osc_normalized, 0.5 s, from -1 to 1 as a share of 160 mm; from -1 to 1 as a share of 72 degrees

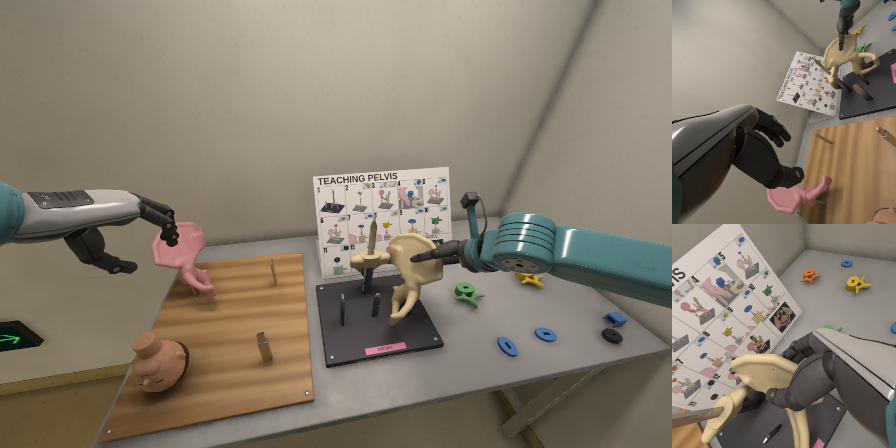R 550 -275 158, 50 65 -58, 37 -76 -53, 32, tips 15 23 124, 24 70 125, 7 70 125. L 500 210 300, 33 -2 -95, -67 70 -25, 44, tips 15 -18 124, 23 -77 125, 6 -77 125. Base. Head -10 35. Camera 190 -15 534, 81 -14 -57, -17 -98 0

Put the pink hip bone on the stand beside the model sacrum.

[-0.144, -0.181, 0.194, -0.026, 0.008, 0.033, 0.33, 0.000, 0.000, 0.000, 0.000, 0.000, 0.000, 0.000, 0.000, 0.000, 0.120, 0.072, -0.036, -0.005, 0.070, 0.136, -0.05, 0.000, 0.035, 0.003, 0.002, -0.018, 0.000, 0.002, -0.014, 0.003, 0.000, 0.000, 0.000, 0.000, 0.000]
